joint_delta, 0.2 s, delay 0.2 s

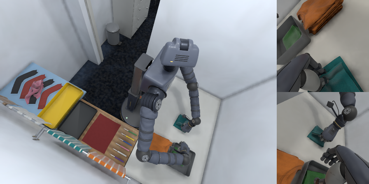R joints 35 55 -52 88 91 -60 -70, 488 -284 962, 7 -9 -99, 11 99 -8, 49, tips 15 15 124, 21 79 125, 4 78 125, -12 79 122, -28 81 109. L joints 47 -1 -78 48 62 -58 -44, 487 -53 835, 0 34 -94, 1 94 34, 0, tips 16 -37 124, 21 -50 125, 4 -46 125, -12 -47 121, -28 -49 109. Torso joints 890. Base. Camera 48 -497 2085, -10 38 -92, 85 51 12

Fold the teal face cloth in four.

R499499500499500501499501t500500500m500501500r500501500 L520472460457533517508500t506455472i496528484m502513492r500500500l500500500 T501 B500500500
